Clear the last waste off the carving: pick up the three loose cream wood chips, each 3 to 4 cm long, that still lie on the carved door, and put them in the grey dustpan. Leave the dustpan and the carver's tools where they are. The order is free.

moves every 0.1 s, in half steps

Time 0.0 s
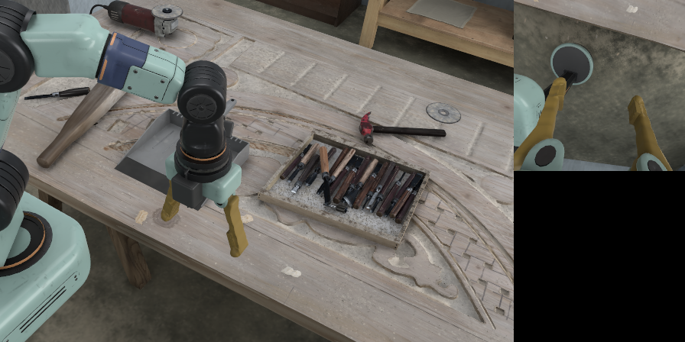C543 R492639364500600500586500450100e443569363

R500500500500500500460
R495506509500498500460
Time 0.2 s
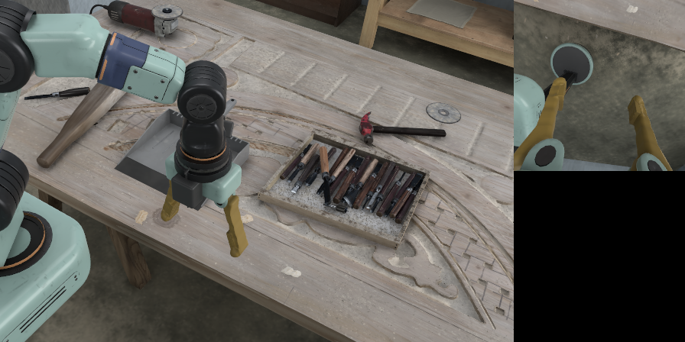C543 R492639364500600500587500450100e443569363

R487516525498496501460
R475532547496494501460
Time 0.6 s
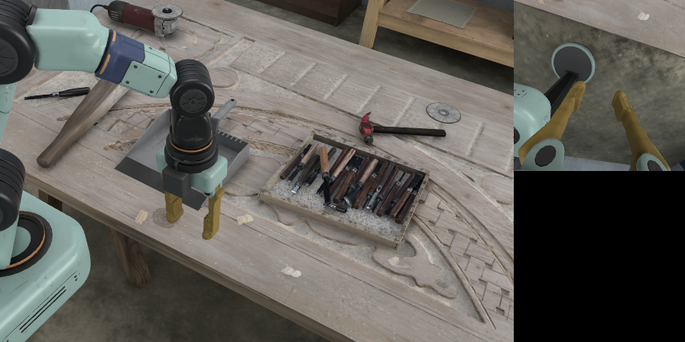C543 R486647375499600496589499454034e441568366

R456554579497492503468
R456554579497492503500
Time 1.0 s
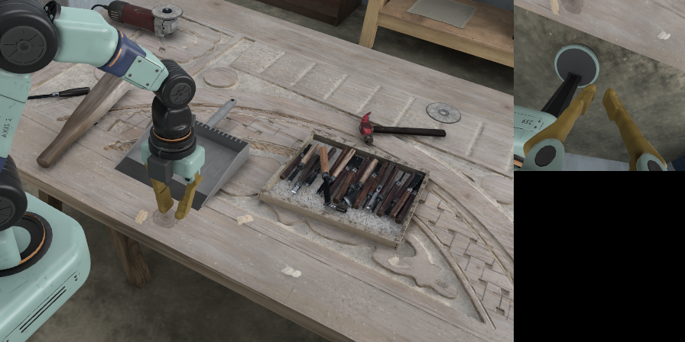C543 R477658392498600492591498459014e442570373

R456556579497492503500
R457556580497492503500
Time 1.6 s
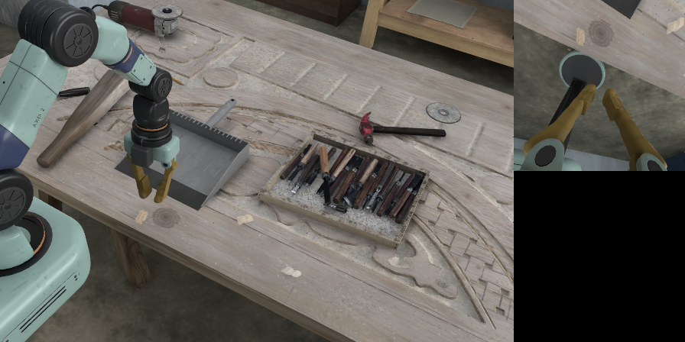C543 R463677417497599486595499468014e446580393

R458562578498490501500
R459564576499492504500
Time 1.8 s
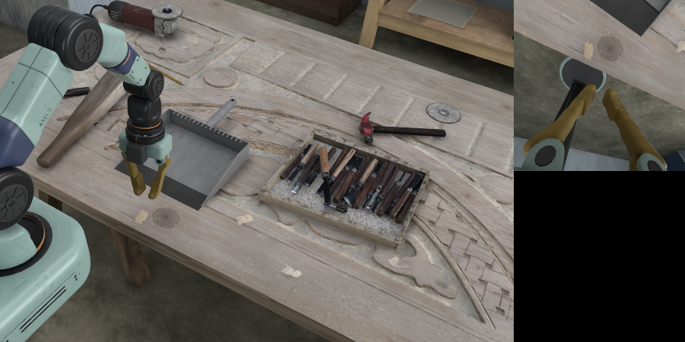C543 R459683425497599484596498471014e445587401

R460564576499492504500
R464564571497492503500
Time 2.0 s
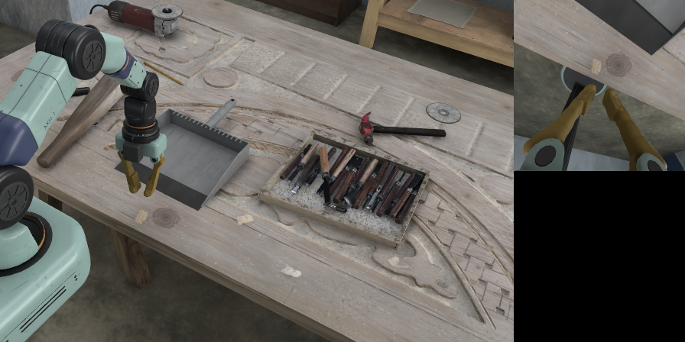C543 R455690433496598482597499474014e443595407

R467564561497492503500
R475556545499492502500
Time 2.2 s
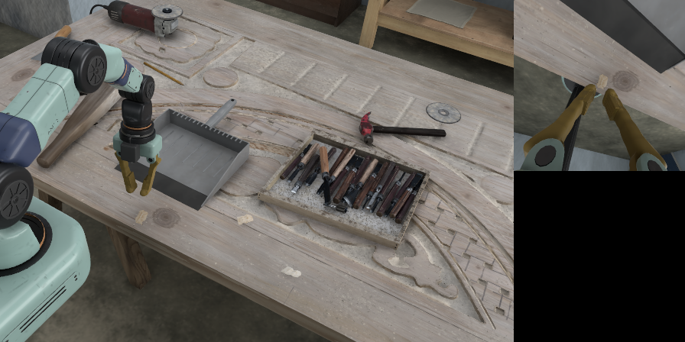C543 R451697438496598480597499477014e442604412

R486542527499494502500
R494524513
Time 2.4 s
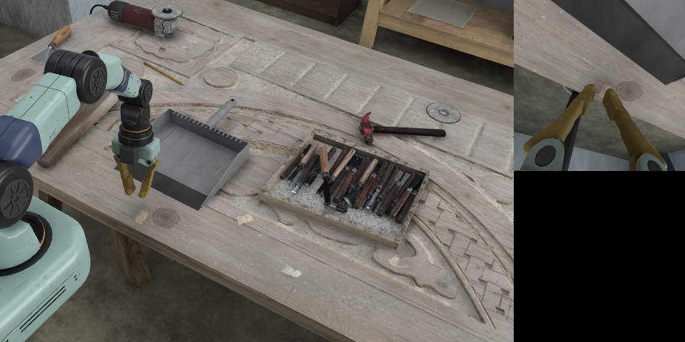C543 R450701441496598479598499479014e440611414

R498510506
R499502502
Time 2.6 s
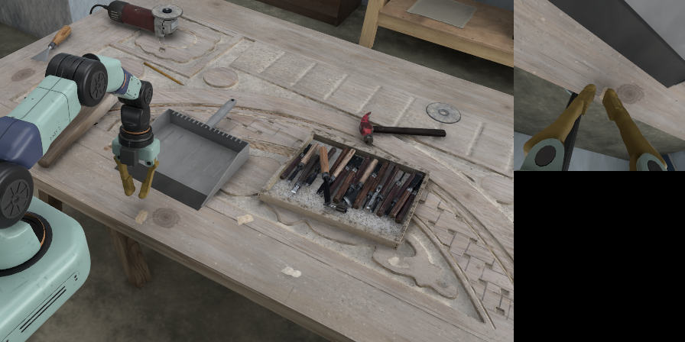C543 R450701441496598480598500479014e440612414

hold
hold
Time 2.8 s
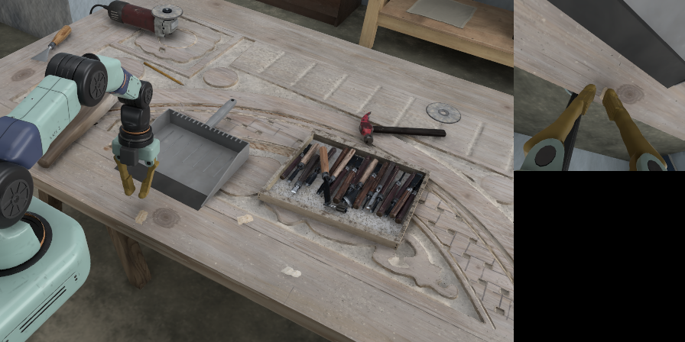C543 R450701441496598480598500479014e440612414

R504508476498500491500
R507514452495500482500
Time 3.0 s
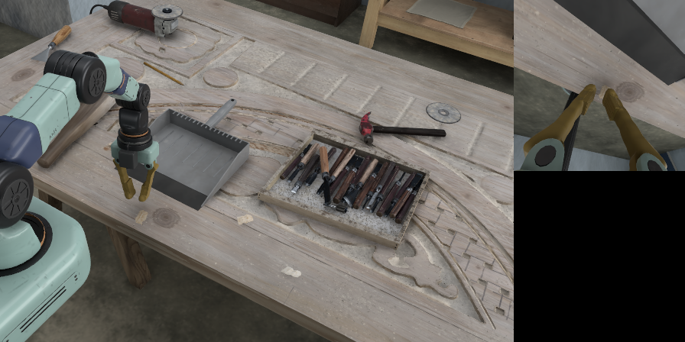C543 R451702438500598479598496479014e440611414

R507518450495500482500
R506516462498500485500
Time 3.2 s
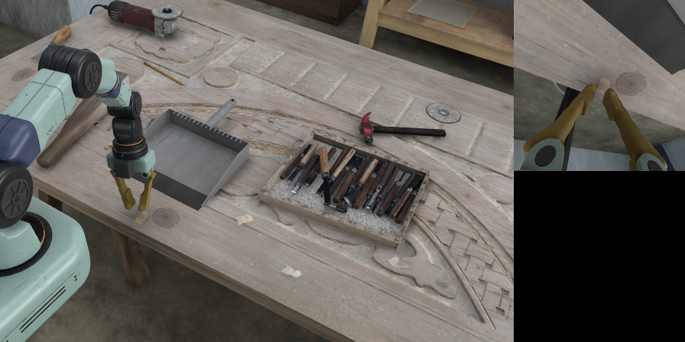C543 R451704433506597477597489479014e439608414

R503512480498500491500
R500504494
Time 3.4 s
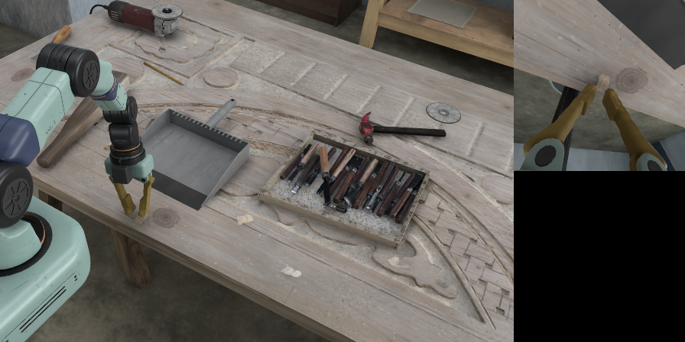C543 R452705431509597477597486479014e438608414

hold
hold
R500502500
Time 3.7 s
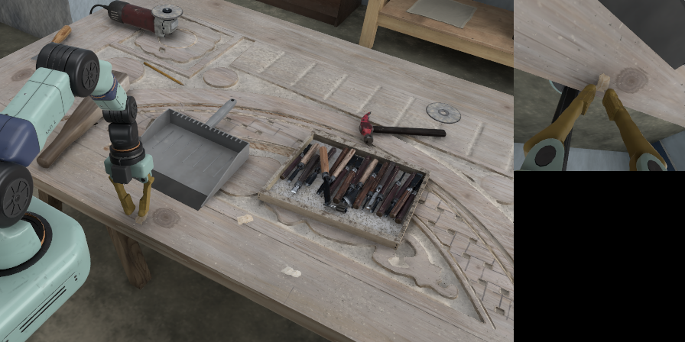C543 R451705431509597477597486479014e438608414

R502506501
R502508501
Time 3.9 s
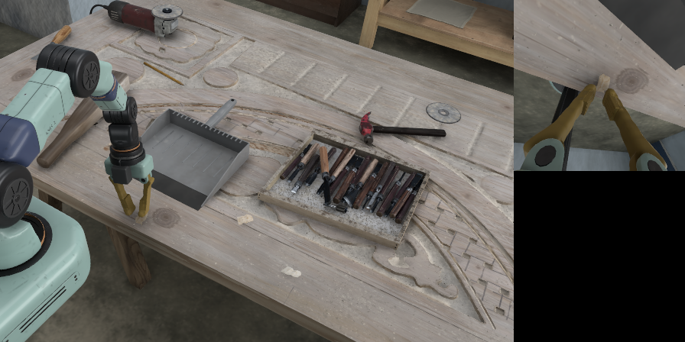C543 R452706431509597477597486479014e438609414

R501510498
R500510500
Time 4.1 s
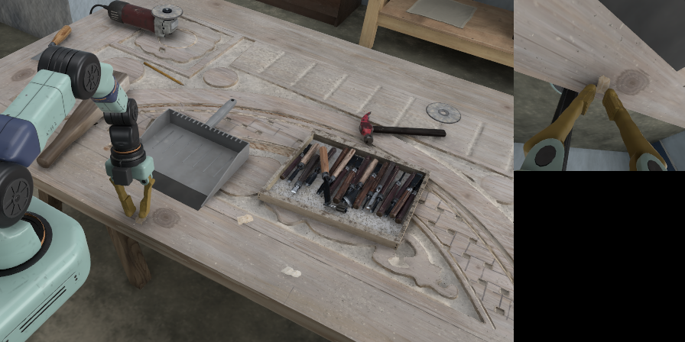C543 R452707431509597477597486479014e438609415

R500510500
R500508500
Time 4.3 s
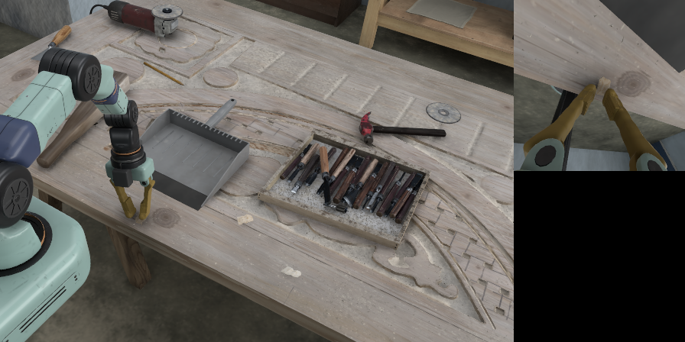C543 R452708431509597477597486479014e438610415

R500508500
R500508500
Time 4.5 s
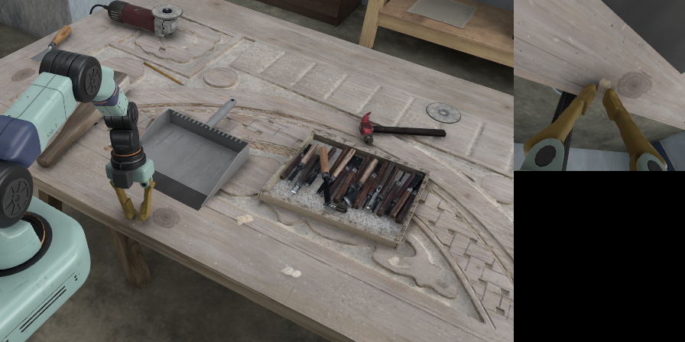C543 R452709431509597477597486479014e438611415

R500510500
R500500500
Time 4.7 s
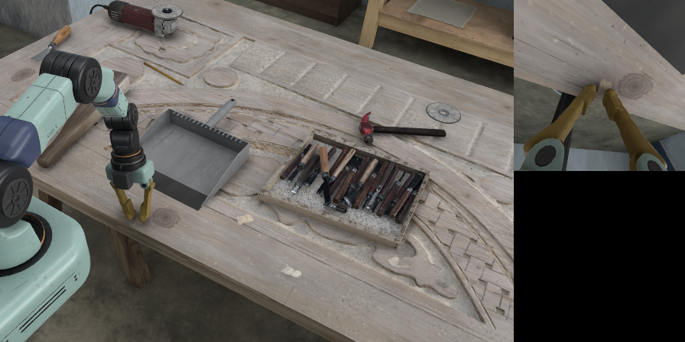C543 R452709431509597477597486479014e438612415

hold
hold
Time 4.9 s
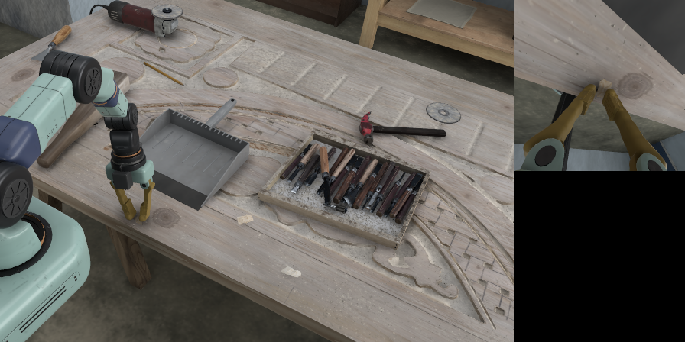C543 R452709431508597477597487479014e438611415

hold
hold
hold
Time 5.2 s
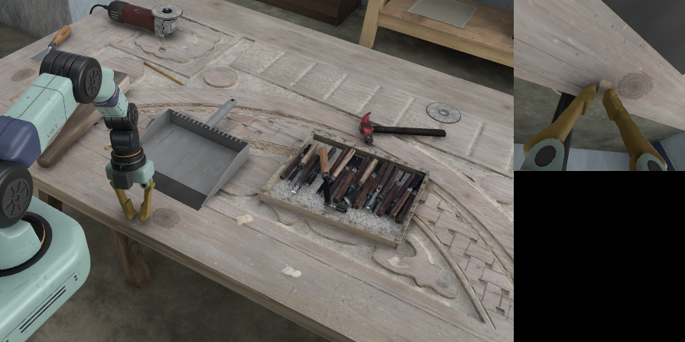C543 R452709431509597477597486479014e438611415

R501504498502504515500
R501506498507506527500
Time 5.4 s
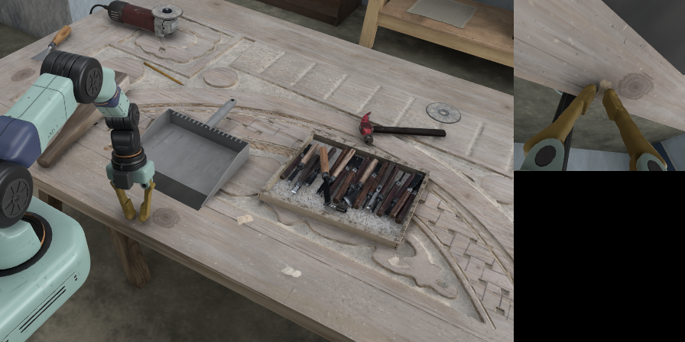C543 R451709431505597477597490478014e440611415

R505506497507504521500
R509506496502502509500
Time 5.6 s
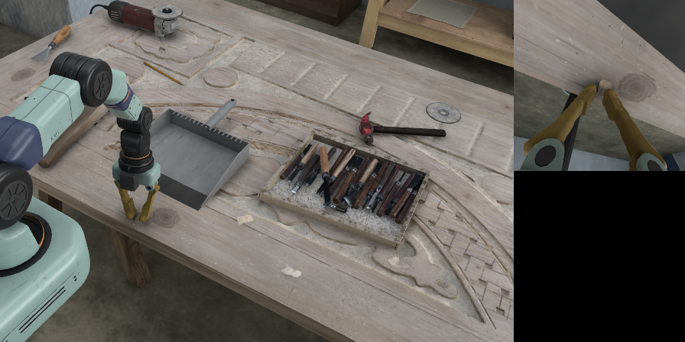C543 R452709431496598481597499476013e443611413

R514508495
R514508495498500501487
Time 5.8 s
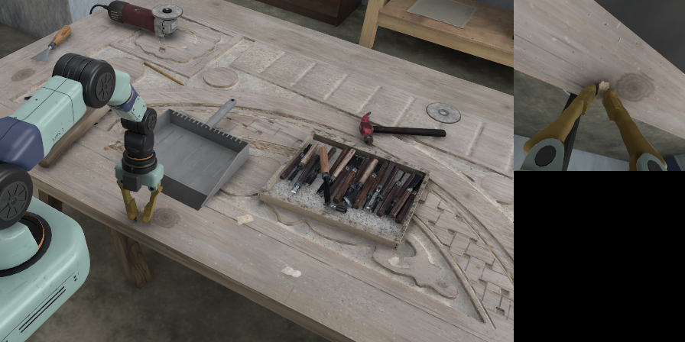C543 R453709431495598480597500476014e444612413

hold
hold
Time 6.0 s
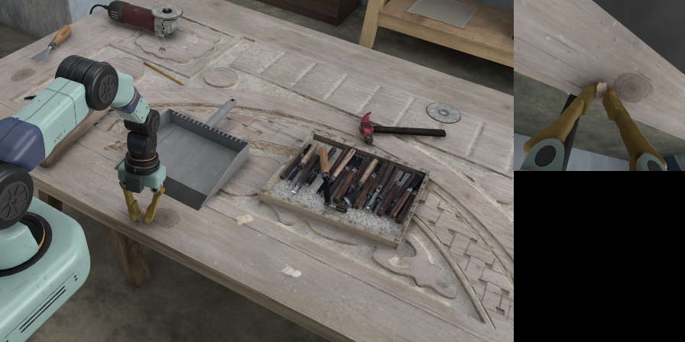C543 R454709431495598480597500476014e445612413

R502502499
hold
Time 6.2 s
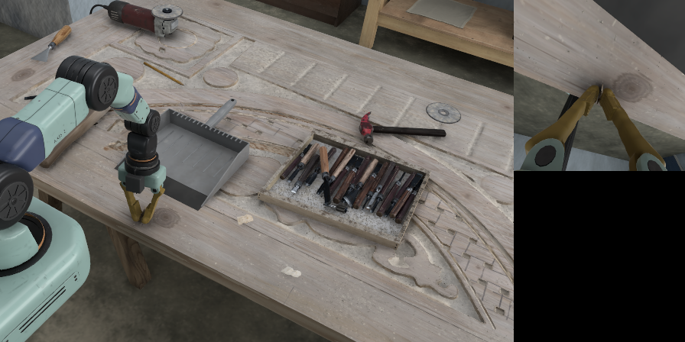C543 R454710430495598480597500476002e445612413

hold
R500498500
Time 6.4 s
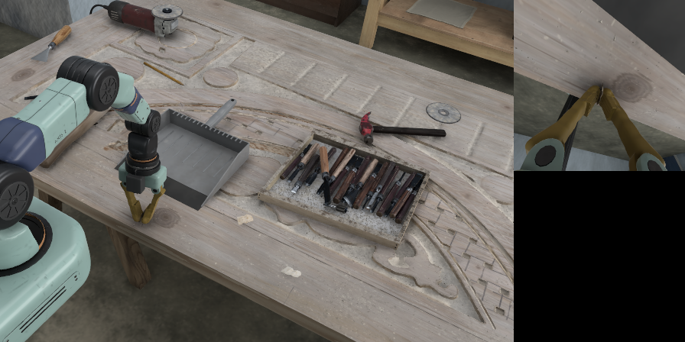C543 R454710430495598480597500476002e445612413

R500488500
R500476500
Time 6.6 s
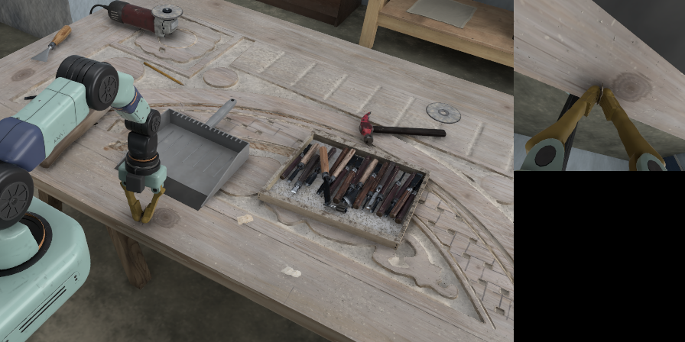C543 R454709430495598480597500476002e445612413

R500466500
R500462500500500500500
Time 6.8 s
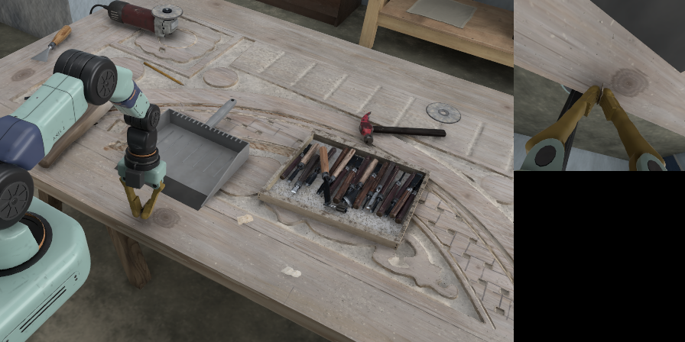C543 R454705430495598480597500476002e445608412

R500474500
hold
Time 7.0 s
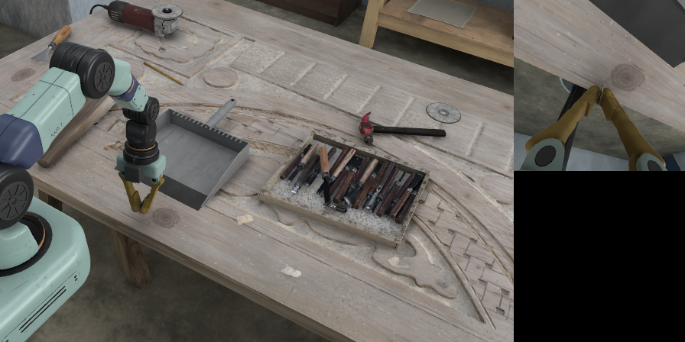C543 R454702430495598480597500476002e444606412

hold
hold
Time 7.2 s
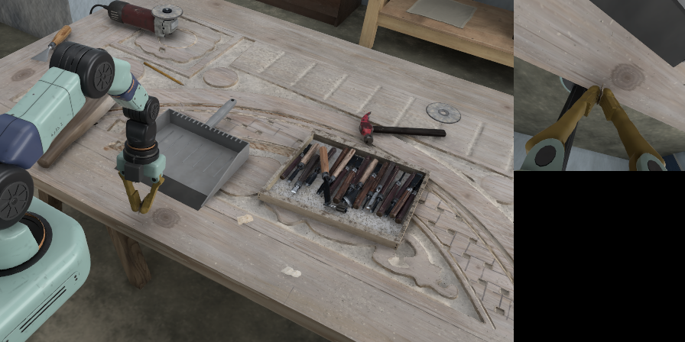C543 R454702430495598480597500476002e444606412

R502490517507504498500
R504482538516506496500
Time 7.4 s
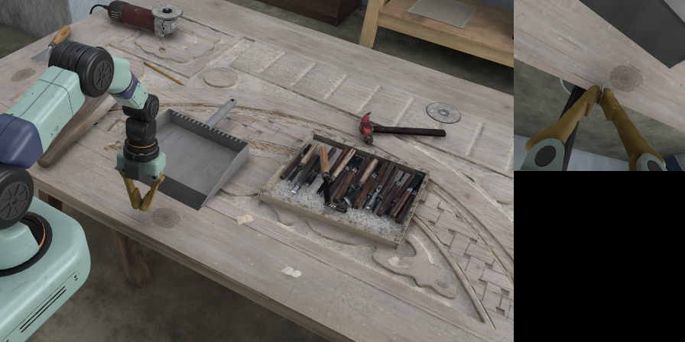C543 R454701433496598483597500474002e444605411

R505482566525508492500
R506486591529510491500
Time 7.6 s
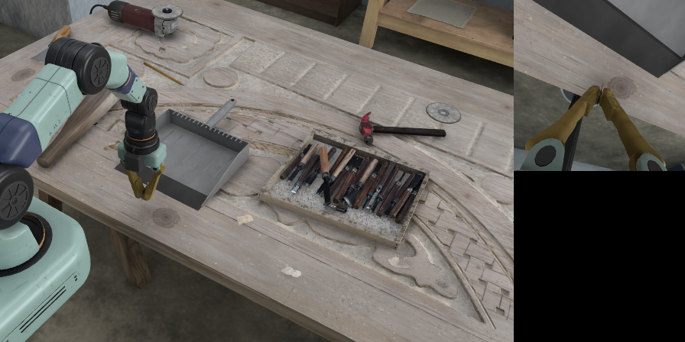C543 R455699440498600492596499471002e443604411

R508490606531512492500
R510496608533512492500
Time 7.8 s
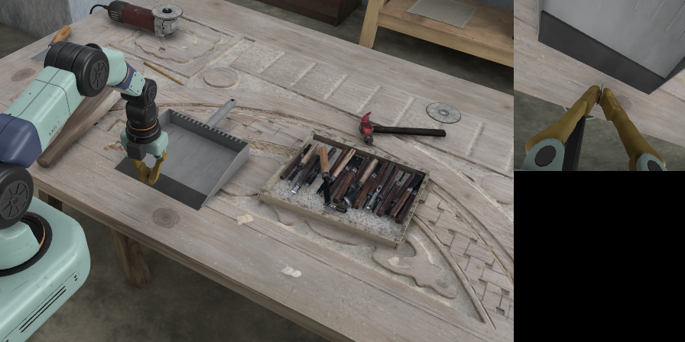C543 R456698452501600503594500467002e442606412

R510502608534510491500
R508506606534510491500
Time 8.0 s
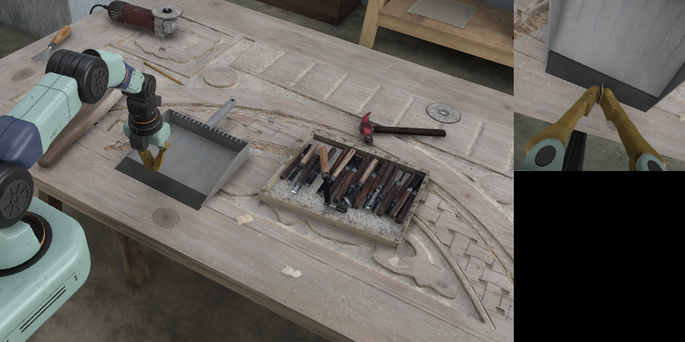C543 R457698463505599514593501464002e441610414

R509512598534512491500
R507520587536512491500
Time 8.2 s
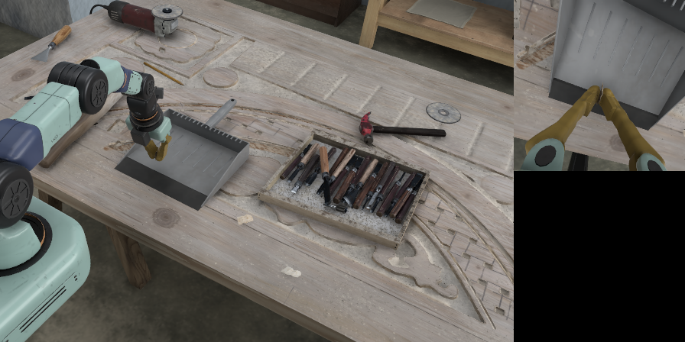C543 R458700473509596525591502460002e440616415

R508526569534512491500
R507528550531510492500
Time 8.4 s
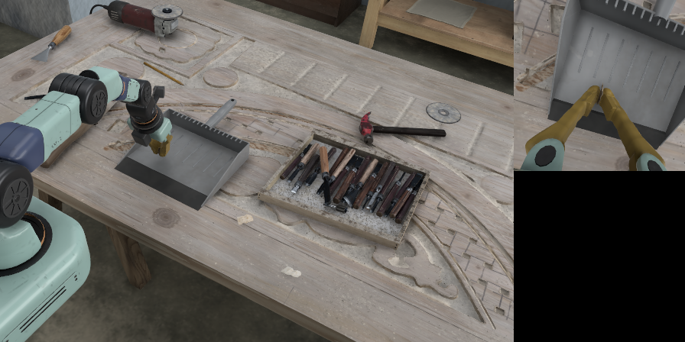C543 R458703479513592536590504456002e439622416

R505524528529508493500
R503520513522508494520
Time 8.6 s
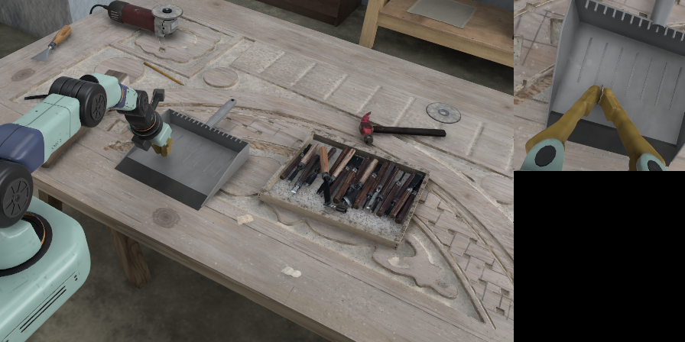C543 R459705482516588544589506454002e438623416

R499512504513504497500
hold
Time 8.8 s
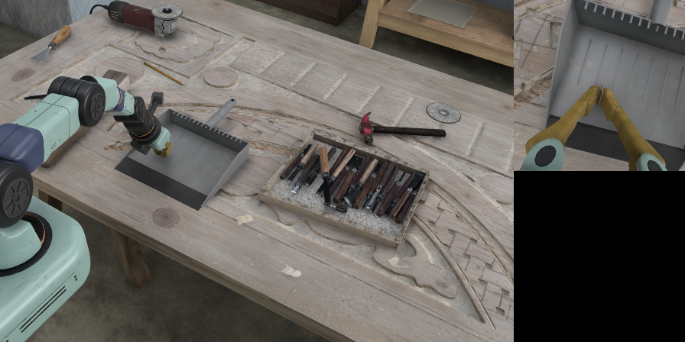C543 R458706482518586547588508453002e438623416

hold
hold
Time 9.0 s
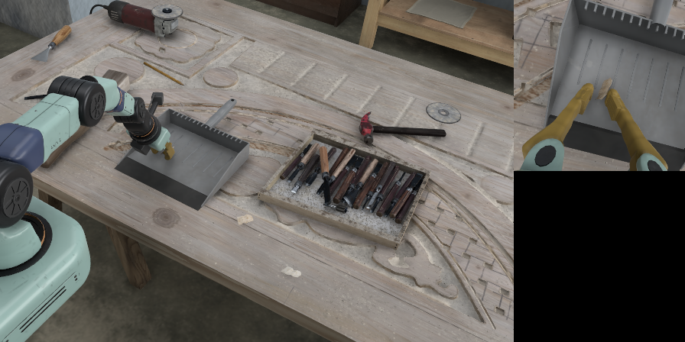C543 R459706482517586547588508454026e438623416

hold
hold
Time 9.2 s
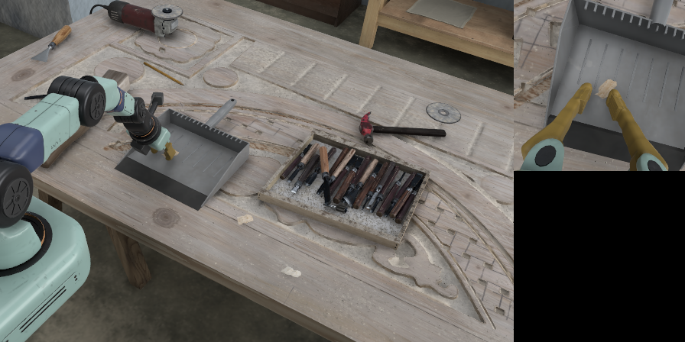C543 R459706482517586547588508454026e438623416

hold
R510484492498508499500
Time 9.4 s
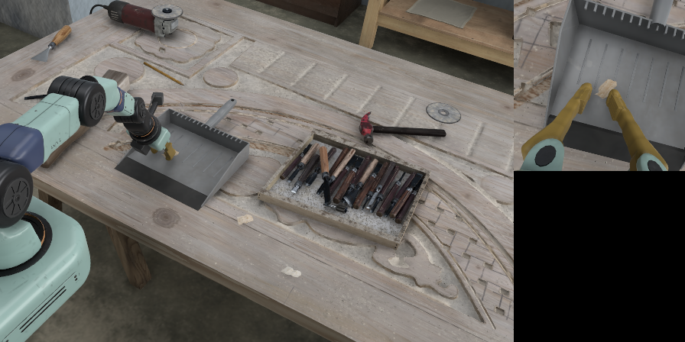C543 R459706482518586547588507453026e438623416

R524468482496516501500
R545462463495522503500
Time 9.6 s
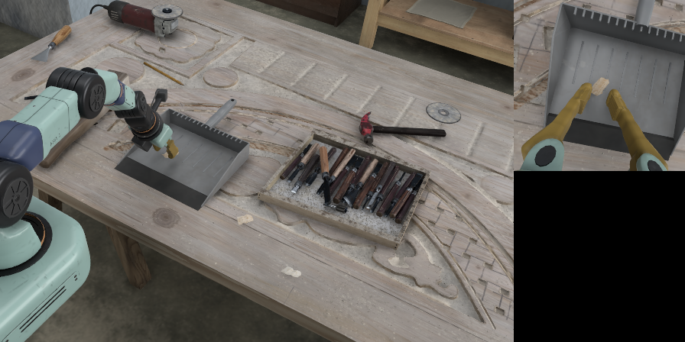C543 R462702480520587544584507447026e439619416

R567468446495526503490
R580478435493528502500
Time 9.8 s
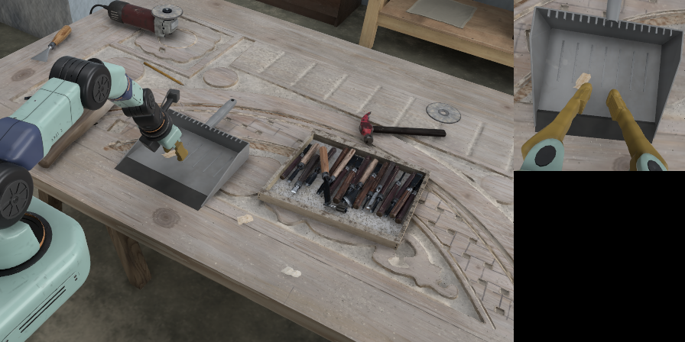C543 R470699473524588541579507439026e442613414

R585488432493528504500
R585496430493530504500
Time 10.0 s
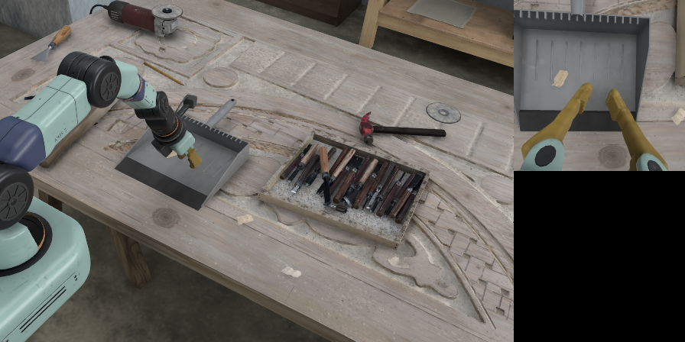C543 R476698468525589537574507433025e446610412

R585500430491530502500
R585502430491530502500
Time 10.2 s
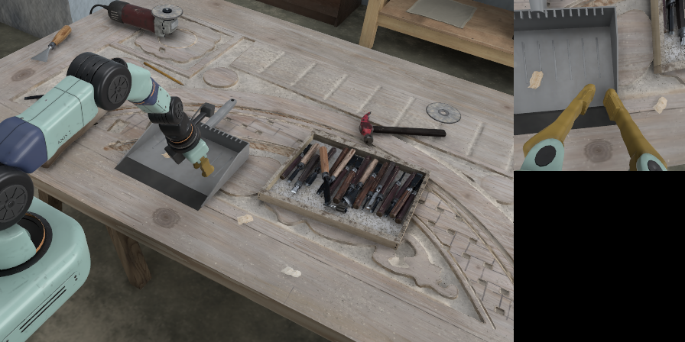C543 R487698458528591531564506424016e450609409

R585506430491528502500
R585510430493528502500
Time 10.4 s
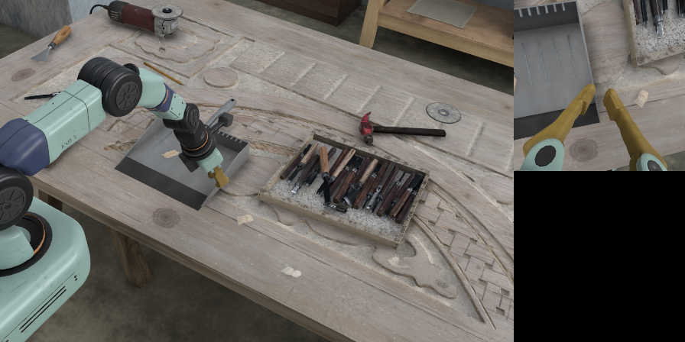C543 R496698451530592526556505417016e455609407

R585514432493530502500
R580518437491530502500
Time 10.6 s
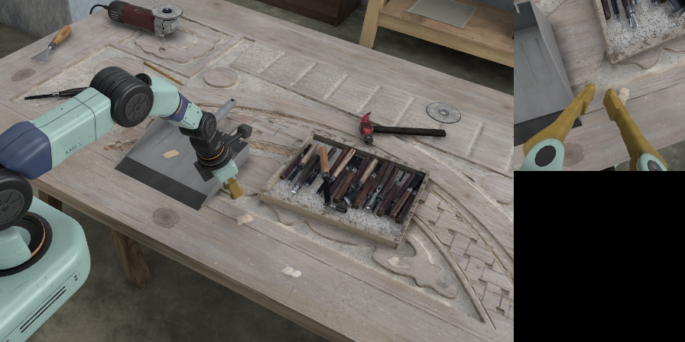C543 R504700444531593520547504412016e459611404

R569520444491528502500
R548520459493524502500
